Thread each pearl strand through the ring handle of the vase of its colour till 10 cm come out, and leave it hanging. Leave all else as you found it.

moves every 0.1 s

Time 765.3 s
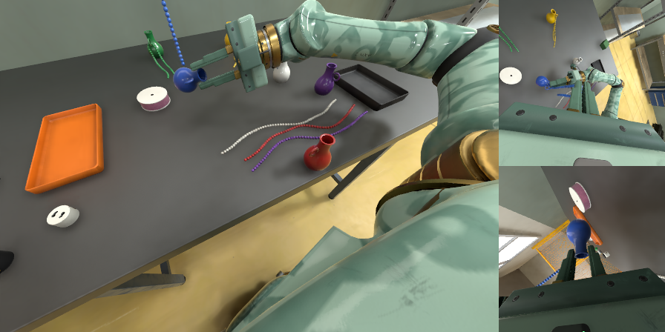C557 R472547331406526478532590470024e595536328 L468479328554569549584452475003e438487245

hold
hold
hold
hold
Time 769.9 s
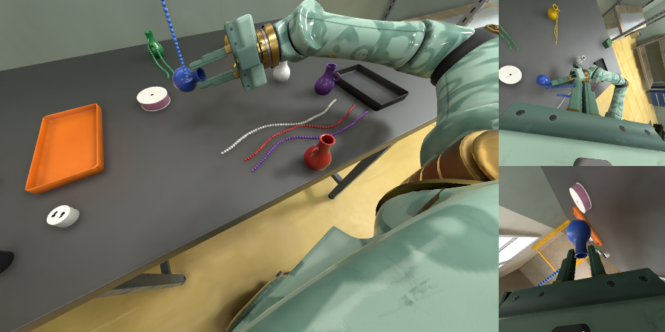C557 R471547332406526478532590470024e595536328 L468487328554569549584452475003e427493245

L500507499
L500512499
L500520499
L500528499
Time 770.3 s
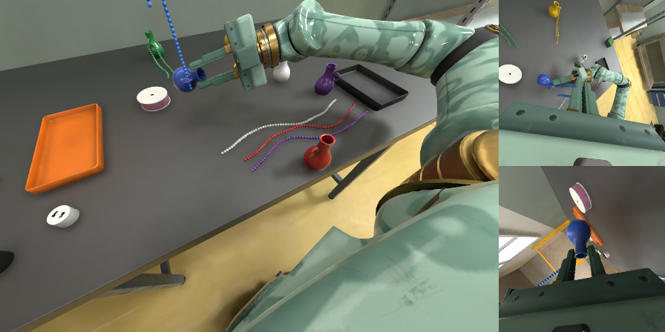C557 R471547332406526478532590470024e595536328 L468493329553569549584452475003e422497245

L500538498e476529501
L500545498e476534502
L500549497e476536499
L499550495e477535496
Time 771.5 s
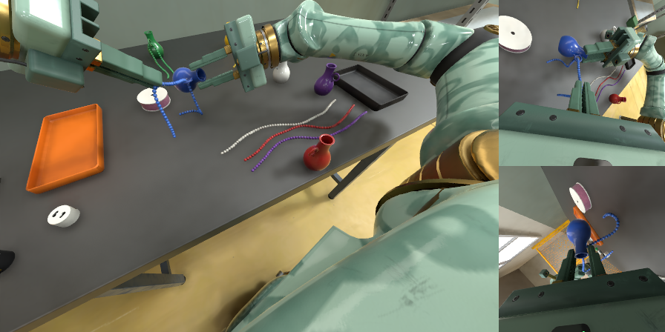C557 R471547332406526478532590470024e595536328 L463537313554569549584452475003e395530233

hold
hold
hold
hold
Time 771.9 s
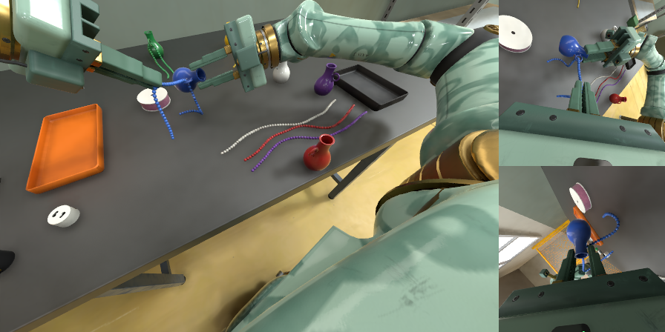C557 R471547332406526478532590470024e595536328 L463538313554569549584452475003e395530233

hold
hold
hold
hold
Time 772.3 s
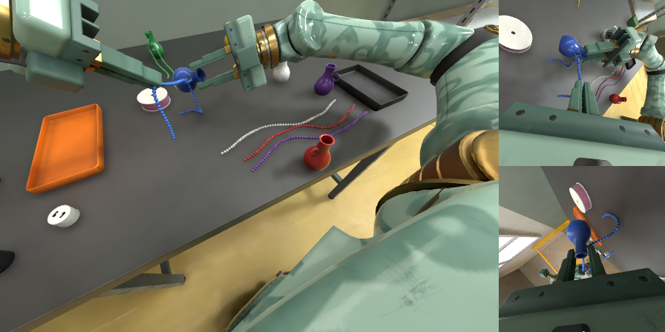C557 R471547332406526478532590470024e595536328 L463537313554569549584452475003e395530233

hold
hold
hold
hold
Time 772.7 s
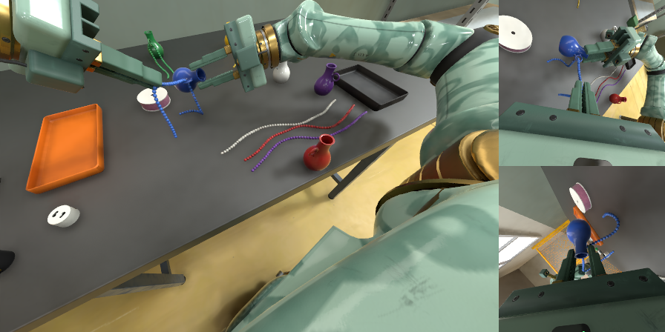C557 R471547332406526478532590470024e595536328 L463537313554569549584452475003e395530233

hold
hold
hold
hold
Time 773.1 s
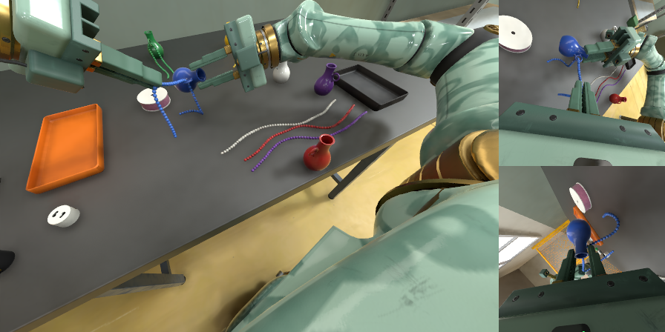C557 R471547332406526478532590470024e595536328 L463537313554569549584452475003e395530233

hold
hold
hold
hold
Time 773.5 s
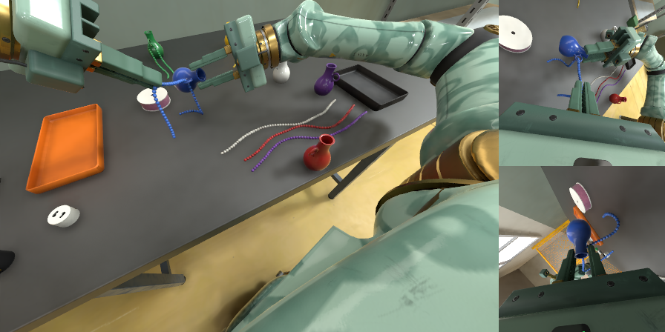C557 R471547332406526478532590470024e595536328 L463537313554569549584452475003e395530233

hold
hold
hold
hold
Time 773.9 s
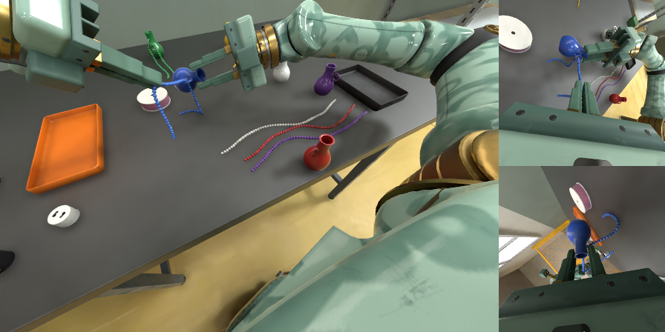C557 R471547332406526478532590470024e595536328 L463537313554569549584452475003e395530233

hold
hold
hold
hold
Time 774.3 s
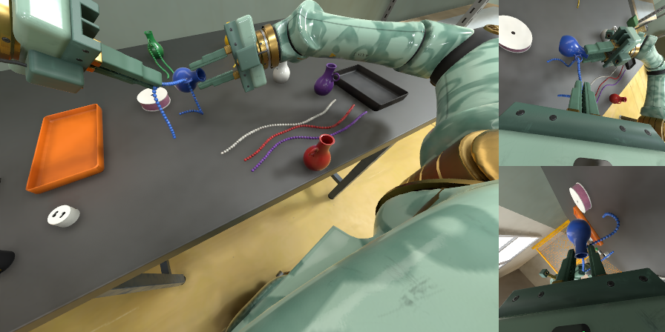C557 R471547332406526478532590470024e595536328 L463537313554569549584452475003e395530233

hold
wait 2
L500499499500500500519
hold
hold
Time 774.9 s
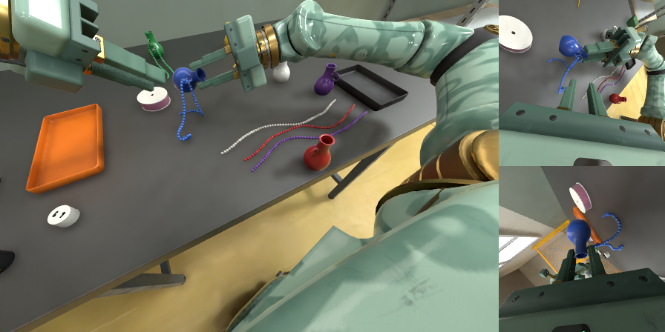C557 R471547332406526478532590470024e595536328 L463537313554569549584452475022e395530233

R501499500499500500500 L497495495
R502498502498500499500 L491488489
R505497507495502495500 L485481478
R508497512492503491500 L480477469
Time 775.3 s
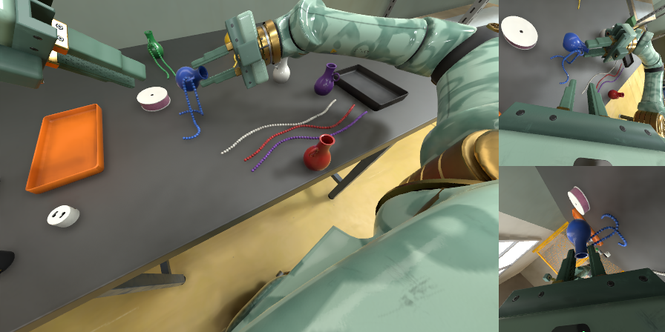C557 R473547334407529478536586465024e595535328 L458532307554569549584452475022e392528229

R509496516490504489500 L479477462
R509494516488504488500 L480481460
R508494515488505488500 L485486466
R507494514488506488500 L490491474
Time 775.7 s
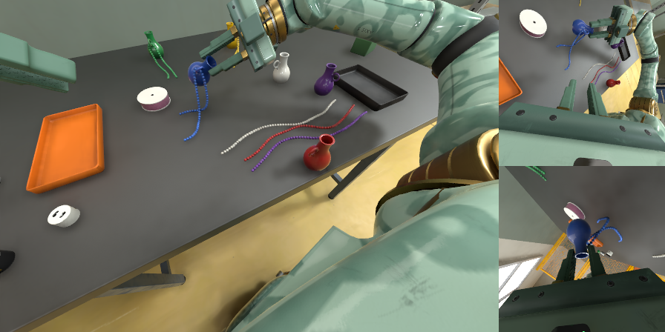C557 R476545341412542478547571448024e594533329 L451525292554569549584452475022e386526216

R505495513489507488500 L495495485
R504497512489507487500 L498498494
R504499512489507487500e490488505
R504499512489508488500
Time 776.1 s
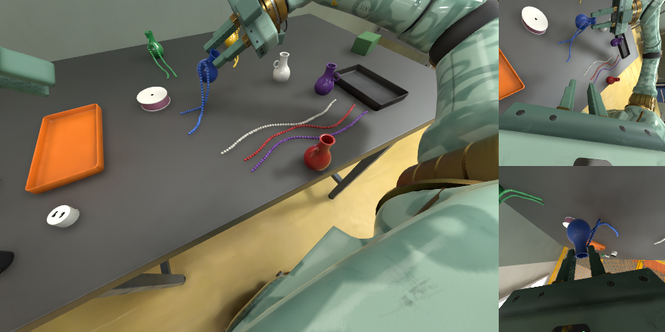C557 R478544346419555479553552433024e590528331 L450524290554569549584452475022e385525213

R504501512490508488500
R505502512490508488500
R507504513490509488500
R508506513491510488500
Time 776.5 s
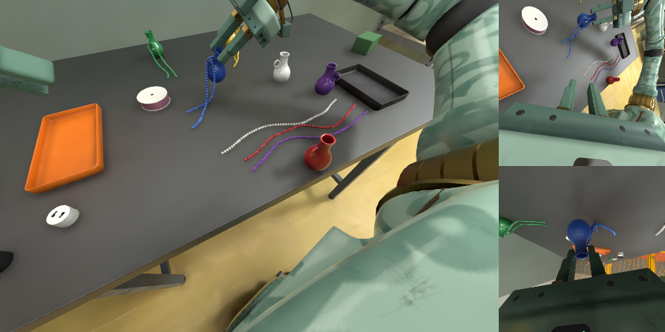C557 R481546352428566479551531420024e586525332 L450524290554569549584452475022e385525213

R510507513491510487500
R512507513492510487500
R514507514492511488500
R516509514492511488500
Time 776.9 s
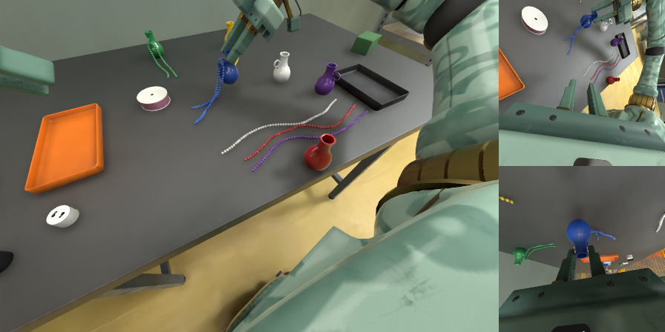C557 R486549358438576481541512410024e583523333 L450524290554569549584452475022e385525213

R516510513493511489500
R515510512494510490500e498494500
R513509510496507492500
R510508506
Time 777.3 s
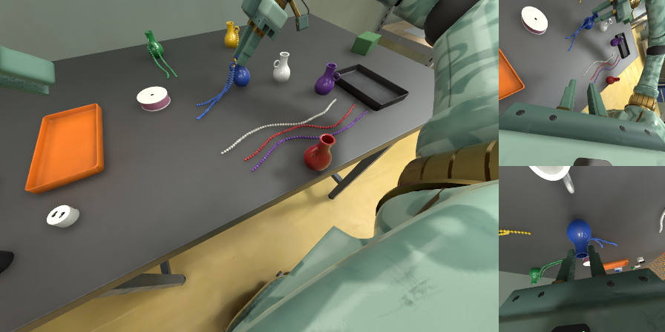C557 R492554363446582482531500405024e582521333 L450524290554569549584452475022e385525213

R506506503500501499500
R503502501
hold
hold
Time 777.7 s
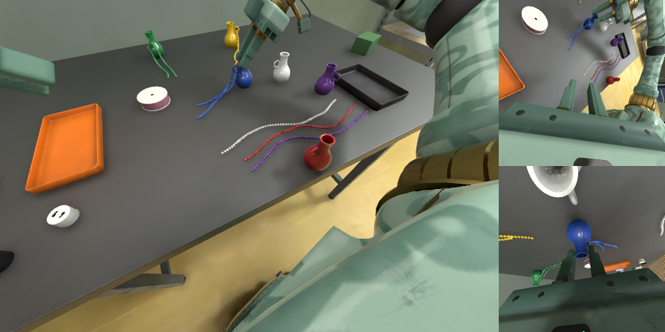C557 R493555364446582483530500405024e583522333 L450524290554569549584452475022e385526213

R500500499500500500530
hold
hold
hold
R502497500 L502500500500500501500
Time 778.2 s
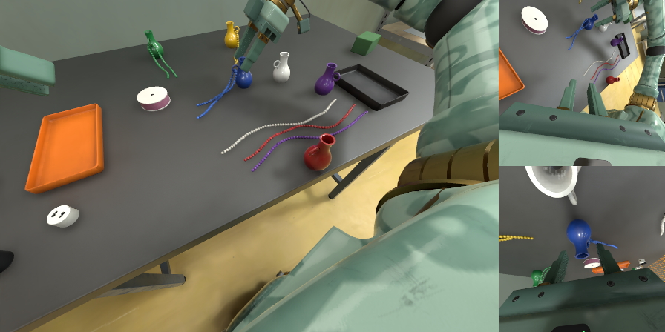C557 R493556363446582483530500405054e583522333 L450524290554569549584452475022e385526213

R505490501 L510503504501502503500
R509483502501499499500 L520507510502505506500
R514481503503498496500 L531512516503508508500
R517484504506496492500 L537516520504509510500
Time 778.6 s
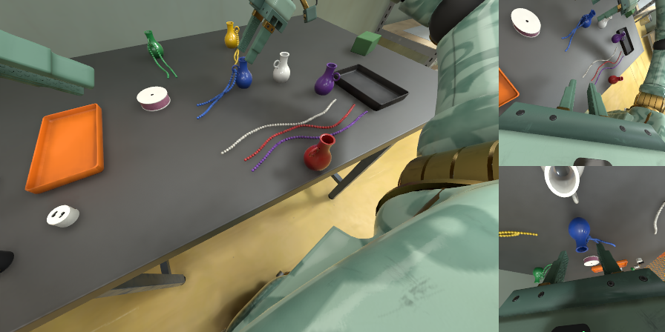C557 R496550365448584484532501405054e584520332 L457527294552572547586459468022e388524220

R517488504507495490500 L541519521504510510500
R518493504508494488500 L541519522504510510500
R518495503508493487500 L541520521504509509500
R519495503508493487500 L541521522504509509500
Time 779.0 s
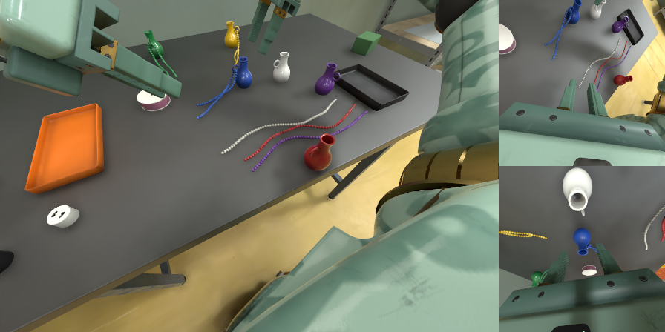C557 R504546366464593490540505409054e582516332 L474536303547577543585474454022e398521235

R519496503508493487500 L540523521503510509500
R519497504508493486500e496489498 L539524521503510509500
R518497504507493486500e495488498 L539526520503510509500
R518498503507493486500e495488498 L538527520503511509500
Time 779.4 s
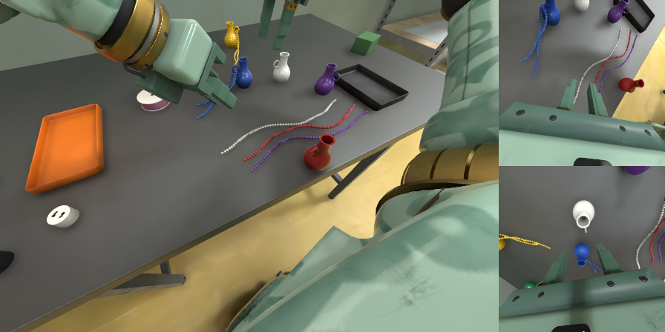C557 R512545368483599498551507414054e580512332 L491546312543581540580487441022e412521248

R518500503506493486500e495491499 L536529519503511509500
R517500504506493486500 L532528517503510508500
R516501503505493486500 L525524513503509507500
R514502502504494487500 L517518508502507505500
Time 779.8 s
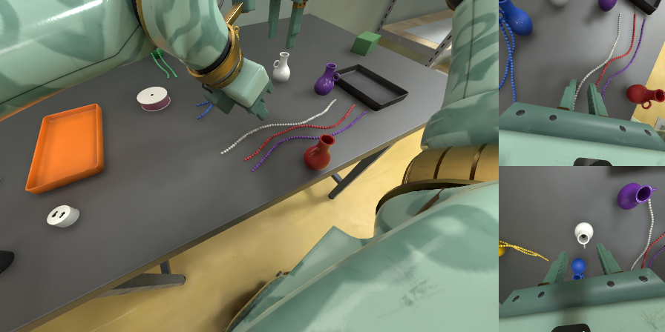C557 R519545370503600505560502420054e578509331 L504558320539585536570498429022e426522257

R508501501503496492500 L508509504
L503502501501501501500
R501499500
hold
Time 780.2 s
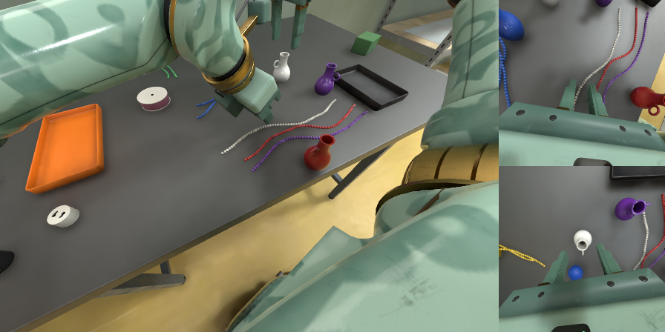C557 R521546371510599508563500422054e578508331 L506560321538585536568501427022e428523258

R501501499 L500501500500500500495
R501506499 L500506500
R502512500500499500500 L501512500
R502516500 L501515500499500499500
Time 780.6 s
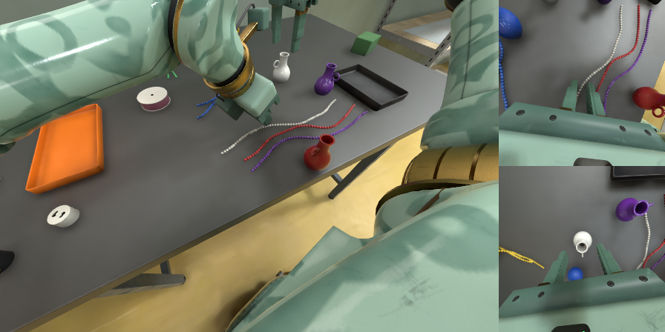C557 R521548371510599508564500423054e579510331 L506563321538585536568501427017e428524258

R503517500 L500514499
R502514500 L500509499
R501510500 L500504499
R501505500
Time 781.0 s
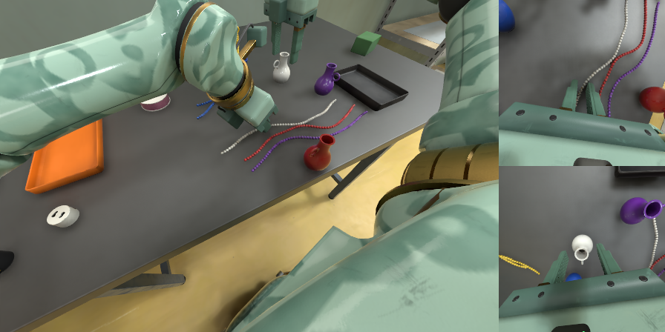C557 R522555371510599508564500423054e580513332 L506568321538585535568499427017e428527258

hold
hold
R500499499500499501460 L500500499500500500483
R500499500500499501460
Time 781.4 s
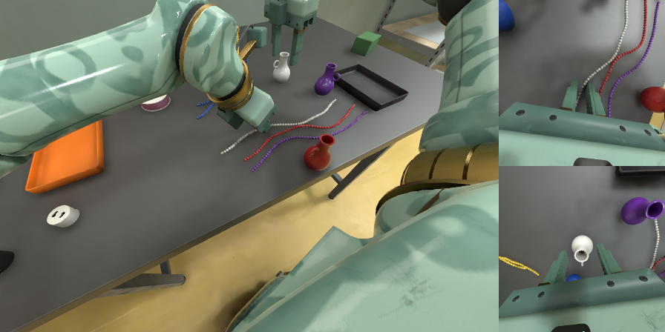C557 R522555371509599508564500423049e581514332 L506568321539585535568499427012e428527258

R500499500500500500460
R500499499500500499476
R500499499500500500500
hold
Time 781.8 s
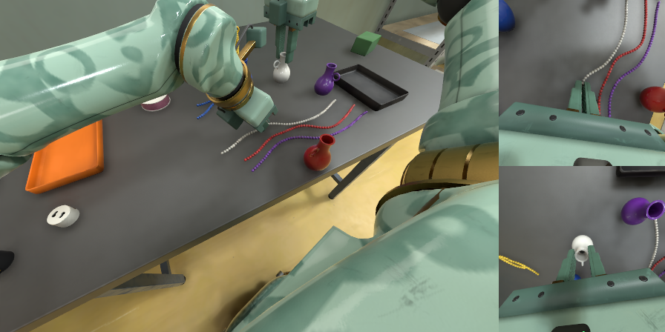C557 R522555371509599508564500424023e580513332 L506568321539585535568499427004e427527258

hold
R501498499 L501498499500499500500
R500493498500499501500 L499488499500498500500
R499488495500498502500 L495476498500496499500
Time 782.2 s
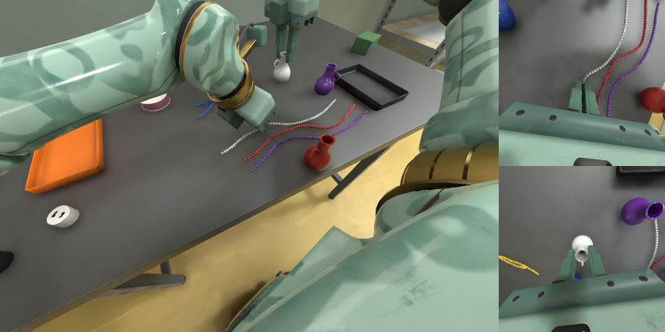C557 R522554371509599507565500424023e581513332 L506566321538585535569499428004e428526258

R497486492500495505500 L486466496498491495500
R497488490499492507500 L477461494496487492500
R495490489498491509500 L468459493495485491500
R494490487498491510500 L464460492496485491500
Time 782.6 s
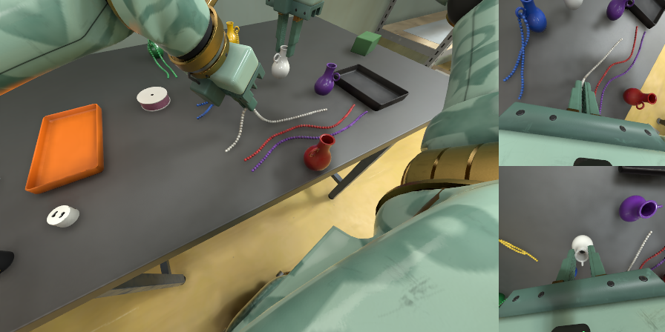C557 R521550368498600506571505430023e584514331 L497551319540583538580489441004e420520253

R493491485498490509500 L462461491496485491500
R492492483499490509500 L461461491495485491500
R490494482499491510500 L463461491495486491500
R489494482499491510500 L467460492495486490500
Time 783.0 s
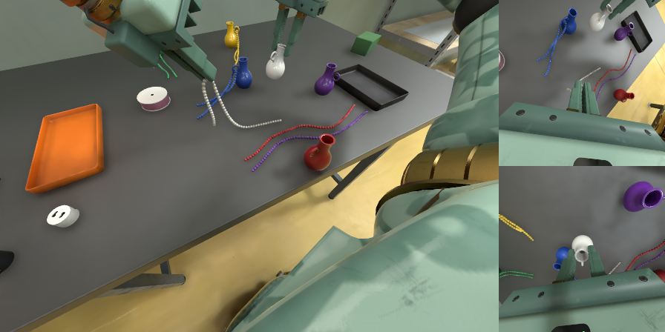C557 R517547361484599503579515441023e588517329 L481535315542580542588475460004e409515245

R488495481500490510500 L474459494494485490500
R487495480500491510500 L482460496494485490500
R486495480500491510500 L491465497496487492500
R484496480501491510500 L497473498497491494500
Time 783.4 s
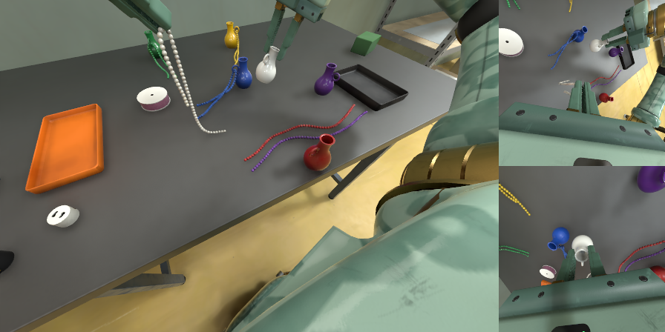C557 R511545353470595500584526452023e592519328 L473518313544578545590460481004e407509240

R482497480501491510500 L500483499498495496500
R482497481501491510500 L501490500
R481497481502491510500 L500494500
R481498481502492510500 L500495499
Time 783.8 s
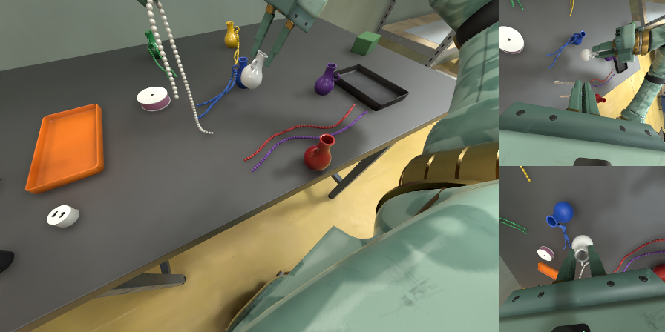C557 R503545345457590497585539464023e593522328 L473513313545577546589456486004e408507240

R480498482502492511500 L500495499500499500500
R479499483502492511500 L501495500
R479499484503492511500 L501495500
R478499484503492511500e500502501 L500494499
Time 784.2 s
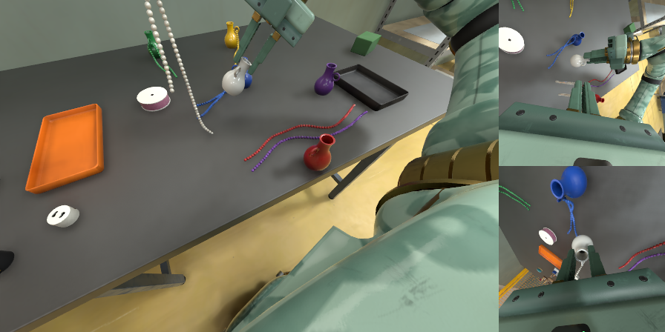C557 R494545338444583494581553475023e593524328 L473511314544577546589456487004e409505240

R478499484503492511500e499500501 L500494498
R479499485504492511500 L500494499
R479499487504493511500 L500492500
R480499488504493511500 L501487499
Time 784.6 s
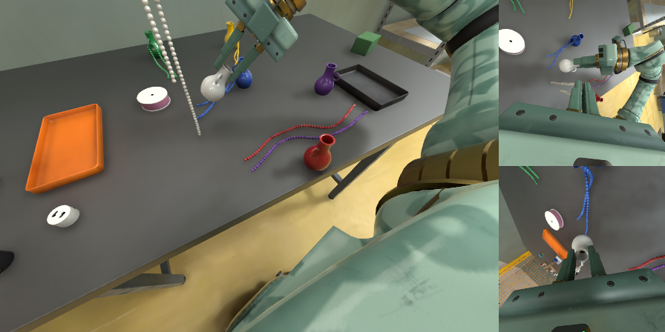C557 R486545332434575491575564486023e592524329 L473509314544577546589456487004e410504239

R481499488504494511500 L501476499
R482500488505494511500 L501464499
R484499490505494511500 L501454499
R486499490505494511500 L501448499
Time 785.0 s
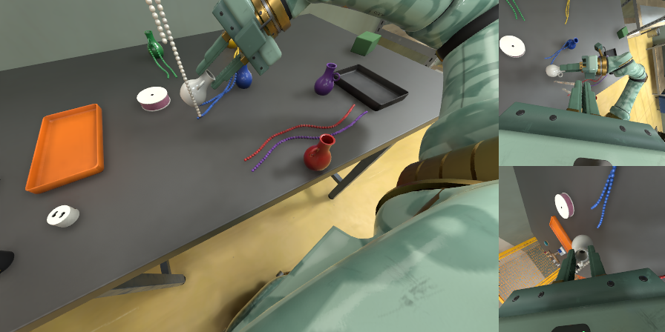C557 R477545327423563488564577498023e591527330 L473495313545577546589456487004e416495239

R488499491505494512500 L501451499
R490500491505494512500 L501459499
R493500492505495511500 L500472500
R496499492506495511500 L501485500
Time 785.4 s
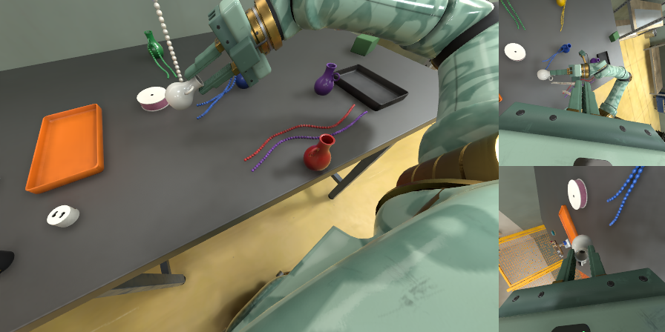C557 R472545323415551485550586509023e591530330 L473478313545577546589456487004e428484237

R500498492506496511500 L501494499
R503499493505496510500
R503499495503498506500 L500499499
hold
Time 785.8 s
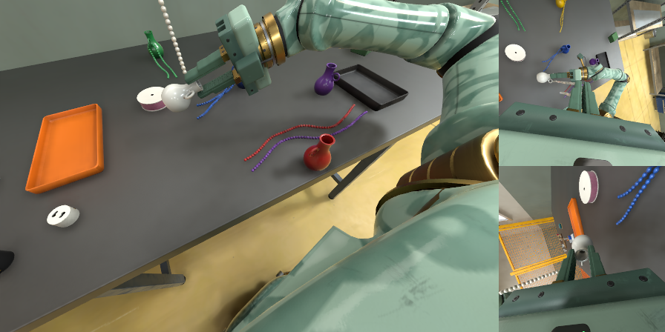C557 R473545321410540484537591518023e595532328 L473476313544577546589456487004e430483237

R500499499500500501500
hold
hold
hold
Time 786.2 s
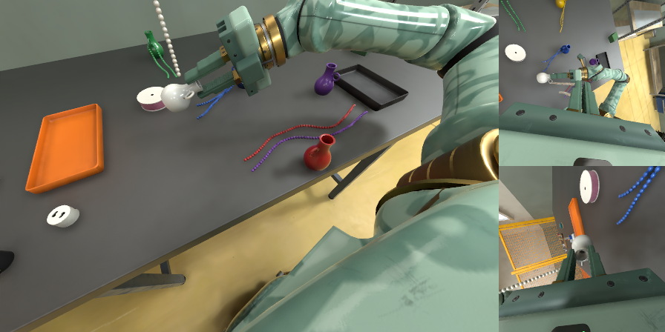C557 R473545321410540484537591518023e595532328 L473477313544577546589456487004e430483237

hold
hold
hold
hold
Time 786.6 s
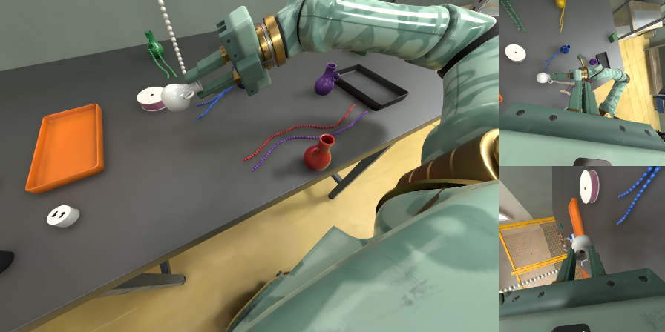C557 R473545321410540484537591518023e595532328 L473477313544577546589456487004e430483237

hold
hold
hold
hold
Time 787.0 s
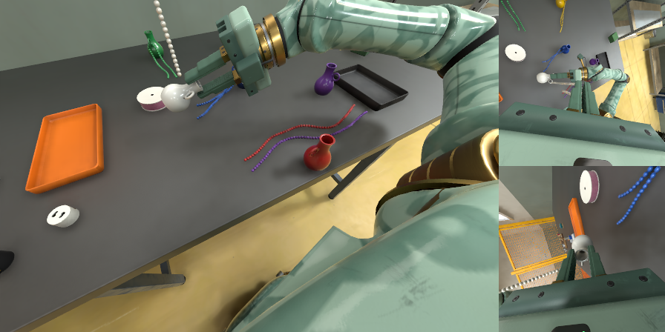C557 R473545321410540484537591518023e595532328 L473477313544577546589456487004e430483237

hold
hold
hold
hold
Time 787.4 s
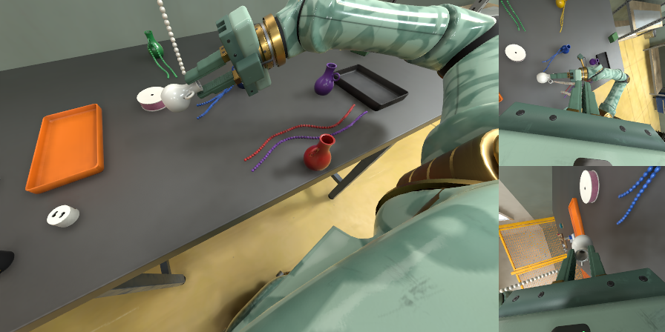C557 R473545321410540484537591518023e595532328 L473477313544577546589456487004e430483237

hold
hold
hold
hold
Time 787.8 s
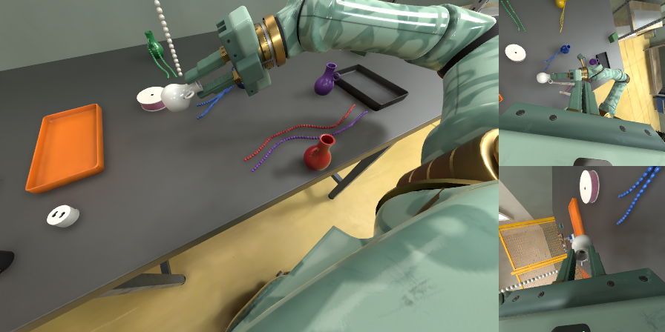C557 R473545321410540484537591518023e595532328 L473477313544577546589456487004e430483237

hold
hold
hold
hold
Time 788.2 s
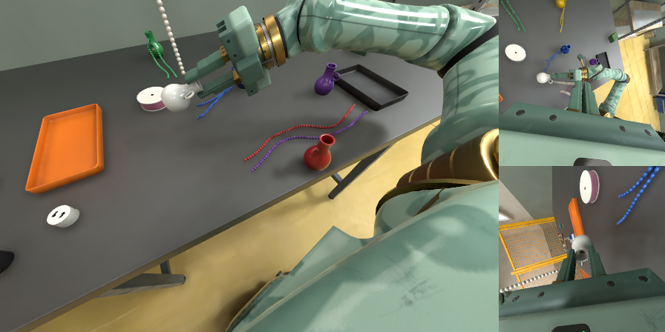C557 R473545321410540484537591518023e595532328 L473477313544577546589456487004e430483237

hold
hold
hold
hold
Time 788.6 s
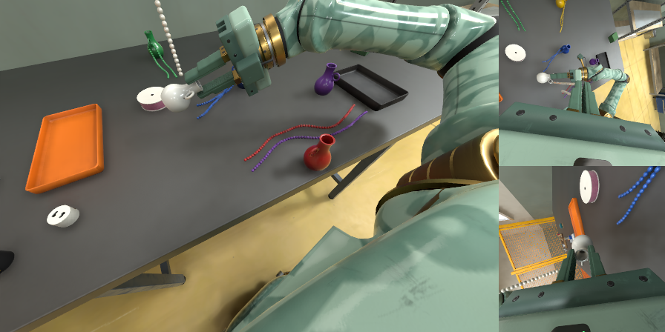C557 R473545321410540484537591518023e595532328 L473477313544577546589456487004e430483237

hold
hold
hold
hold
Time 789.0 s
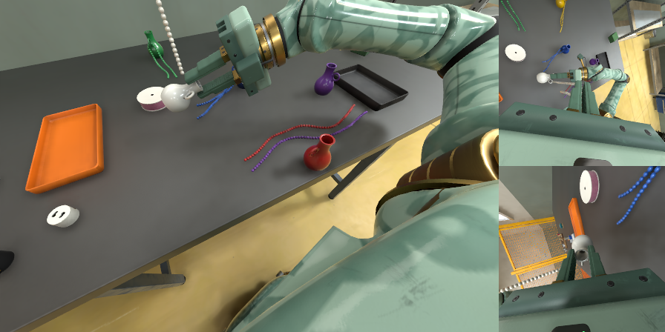C557 R473545321410540484537591518023e595532328 L473477313544577546589456487004e430483237

hold
hold
hold
hold
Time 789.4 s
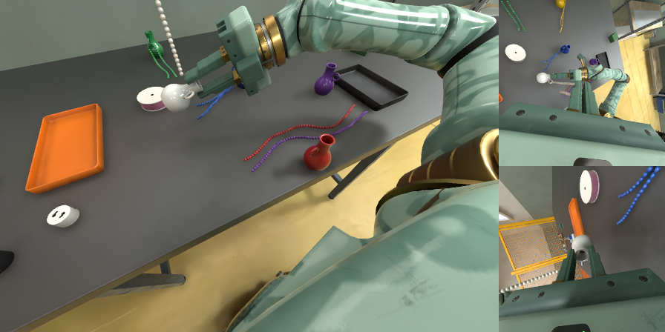C557 R473545321410540484537591518023e595532328 L473477313544577546589456487004e430483237

hold
hold
hold
hold
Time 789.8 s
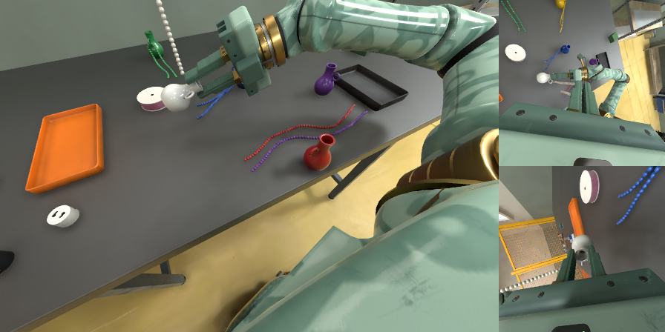C557 R473545321410540484537591518023e595532328 L473477313544577546589456487004e430483237

hold
hold
R500499498 L501504499
R501499497 L501509499
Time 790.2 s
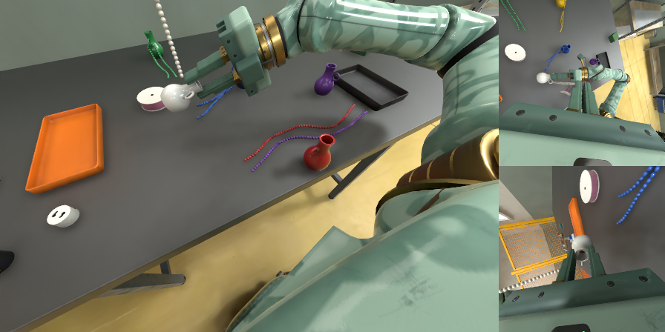C557 R473545320410540484537591518023e595532328 L473478313544577546589456487004e429483238

R501499497 L500514499
L500515499
L500510499
hold
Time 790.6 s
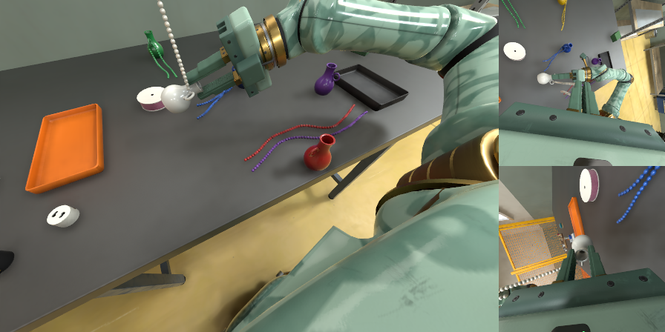C557 R473545320410540484537591518023e595532327 L473483314545577546589456487004e424487238

hold
hold
R500499499
hold
